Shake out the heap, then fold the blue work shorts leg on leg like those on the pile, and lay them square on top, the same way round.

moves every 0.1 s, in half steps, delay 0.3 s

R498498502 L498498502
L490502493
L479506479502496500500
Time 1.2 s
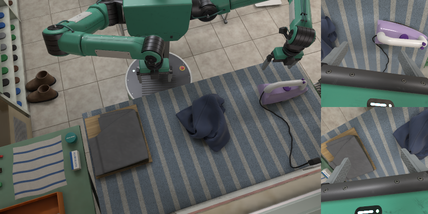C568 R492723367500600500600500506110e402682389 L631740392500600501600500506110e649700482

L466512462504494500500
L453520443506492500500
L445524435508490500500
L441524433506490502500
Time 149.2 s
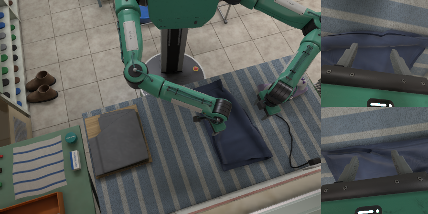C568 R558776332499600500467499594072e474718371 L616775350500600500529500404072e669711426

R517550511500504500500e529522512 L492552502
R514548509 L492552502
R510548507 L494550502
R506546504 L494546502
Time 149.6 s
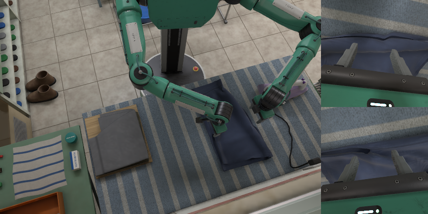C568 R563789334500600500470500595072e478724373 L614788350500600500529500404072e668715425

R504540504 L494540500
R502530504 L496532500
R500516502 L498518502
R498504502
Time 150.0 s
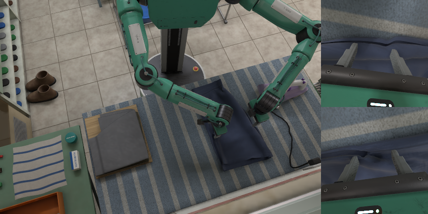C568 R565799335500600500470500596072e482729376 L613799349500600500529500404072e666720423

hold
hold
L498498502
R498502502 L498502502
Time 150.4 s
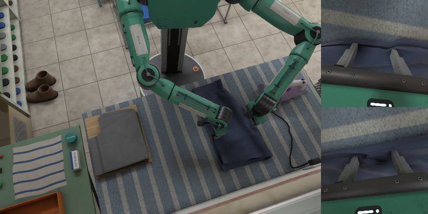C568 R565801335500600500470500595072e483730376 L613802350500600500529500404072e666721423

R500506502 L496508500
R500508504 L494510500
R500508504 L496510502
R498508502 L498508502
R498508502 L498506502
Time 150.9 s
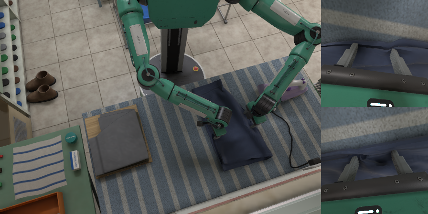C568 R566802335500600500470500595072e483731377 L613803349500600500529500404072e665722423

R498506502 L498504500
R498506502500502500490 L498504500502500498490
R498506502500500500490 L498506502502500498490
L498506502500500500490
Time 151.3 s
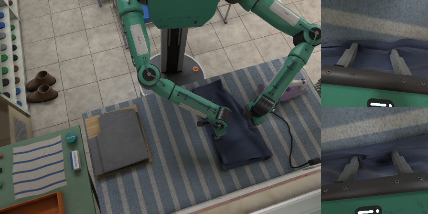C568 R566803335500600500471500596072e484731377 L613804349500600500529500404072e665722422

R498506502
R498508502498500500492 L500506502500500500492
hold
R496506502500500500490 L500506502500500500490
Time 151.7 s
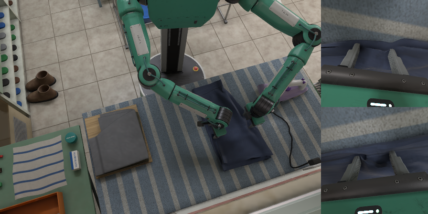C568 R566803335500600500471500596063e484731377 L613805349500600500529500404063e665723422

R496506502500500500490 L500506502500500500490
R498508500500500500491 L498506502502500500492
hold
R496506502500500500490 L498508502500500498490
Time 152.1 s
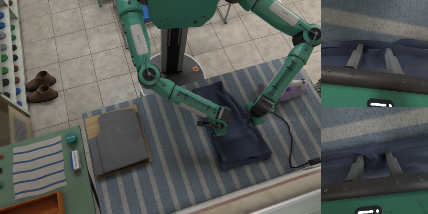C568 R566803335500600500471500596047e484731377 L613805349500600500529500404047e665723422

R496506502500500500490 L498508502500500498490
R498508500500500500492 L498506504500500500490
hold
R496506502500500500490 L500506504502500500492
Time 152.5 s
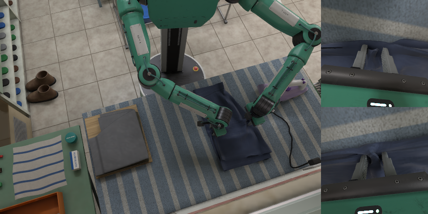C568 R566803335500600500471500596030e484731377 L613805349500600500529500404031e665723422

R496506502500500500490
R496508502498500500492 L498508502500500500492
L498508504500500500492
R498508502500500500495 L498506504502500498495
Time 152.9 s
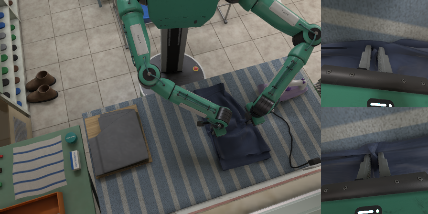C568 R566803335500600500471500596016e484731377 L613805349500600500529500404016e665723422

R498508500502500500495 L498506504502500498495
L498508504
R496506502
hold
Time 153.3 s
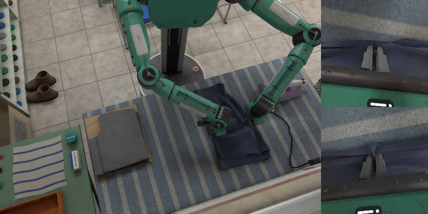C568 R566803335500600500471500596007e484731377 L613804349501600500529500404009e665723422

R498508502
hold
hold
L496498504502500502500
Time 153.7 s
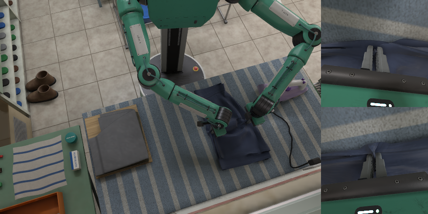C568 R566803335500600500471500596007e484731377 L613804349501600500529499404009e665723422

L492490502
L484488499
L474490497
L474496495
L478498495500500500526
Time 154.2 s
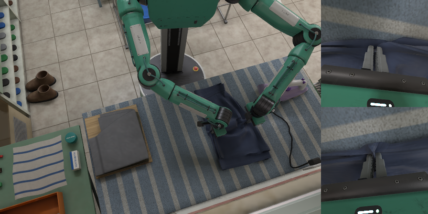C568 R566803335500600500471500596007e484731377 L611803349500600500529500404005e664722422

L488500497
hold
L498498502
hold
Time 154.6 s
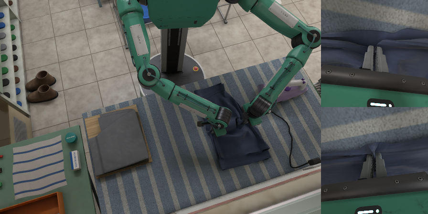C568 R566803335500600500471500596007e484731377 L607803348500600500529501404031e663723419

L504496502
L512494505
L524494509500496500500
L535494512500492500503
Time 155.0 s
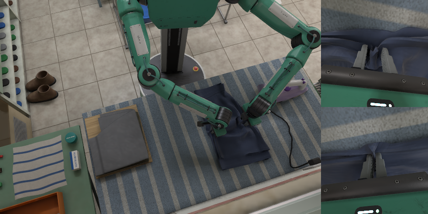C568 R566803335500600500471500596007e484731377 L608802348500600500529501404031e663723419

L539496514500490500500
L533498512500492500521
L520500507500494500500
L506500502500494500518
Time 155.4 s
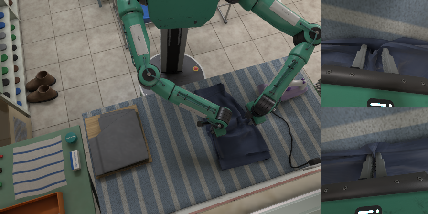C568 R566803335500600500471500596007e484731377 L616801350500600500534501406043e666722424

L498500502
L494500500
L490502499
L490502499
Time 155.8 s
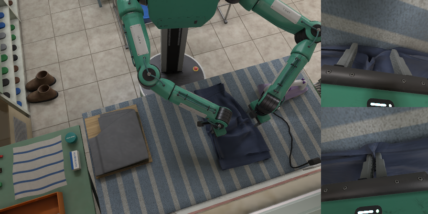C568 R566803335500600500471500596007e484731377 L617802351500600500537501407072e667722426

L494502500
hold
L498498500
hold
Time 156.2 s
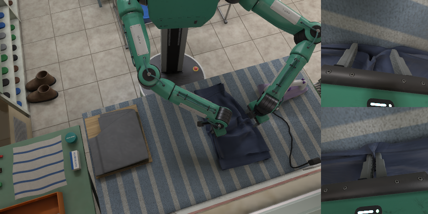C568 R566803335500600500471500596007e484731377 L616802350500600500537501407072e667722425

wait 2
L504490502500492500500
L508482502500484500522
L510482501498482500500
L508490502500482500500
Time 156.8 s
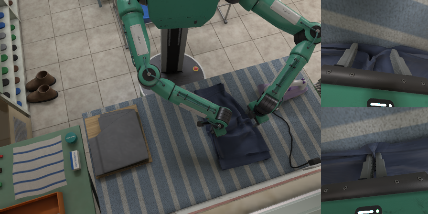C568 R566803335500600500471500596007e484731377 L617801350500600500541501409072e667722425

L506500502500488500500
L502506500500494498500
L498512500500496498500
L494514500500498500500e494502492
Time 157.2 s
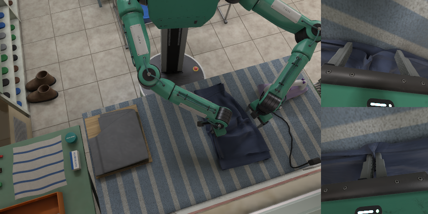C568 R566803335500600500471500596007e484731377 L618800350500600500550500414094e668721427

L496510500
hold
L498498502
hold
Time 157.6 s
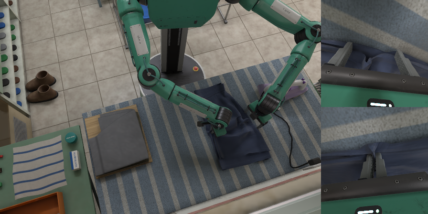C568 R566803335500600500471500596007e484731377 L618803350500600500552500414094e667722426

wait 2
L498504500
L498508500
L498510502
L498508502
L498506502
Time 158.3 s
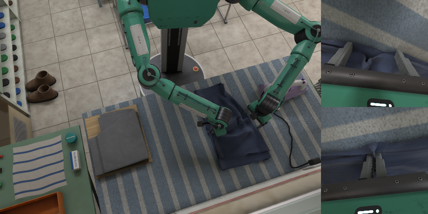C568 R566803335500600500471500596007e484731377 L618803350500600500552500414094e667722425

L498506500
L500506502
L500506502500500500490
hold
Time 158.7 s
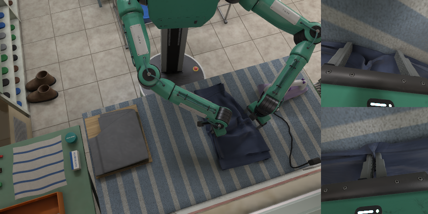C568 R566803335500600500471500596007e484731377 L618805350500600500552500414094e667723425

L498504502
L498506502
L498506502502500500490
hold
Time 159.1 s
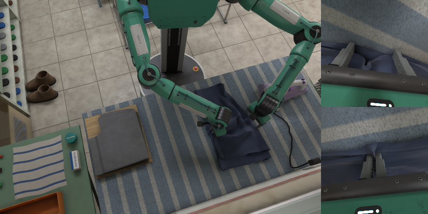C568 R566803335500600500471500596007e484731377 L618805350500600499552500414085e667723426

L498506504502502500490
hold
L496504504500500500490
hold
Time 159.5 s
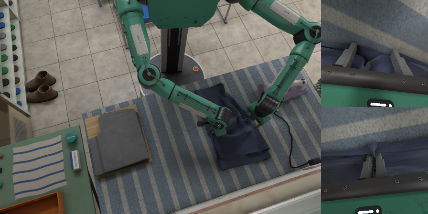C568 R566803335500600500471500596007e484731377 L618805350500600500551500414066e667723425

L496506502
hold
L498506502502500500490
hold
hold
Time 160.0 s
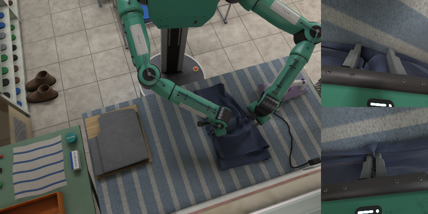C568 R566803335500600500471500596007e484731377 L618805350500600499552499414057e667723425

L496504504
L496506504502500498490
hold
L498506502500502500490
